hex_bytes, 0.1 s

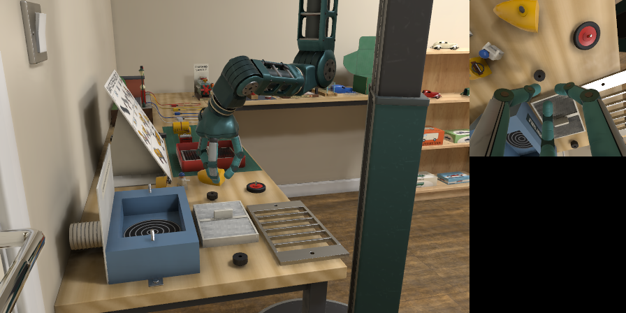R -39 327 895, 0 100 1, 76 1 -65, 28, tips 0 -22 153, 19 11 153, -19 11 152. Base. Camera 401, 0 30 95, 100 0 0

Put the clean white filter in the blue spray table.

7148D480880081B6D9CF7800800800800800800800800800800800800
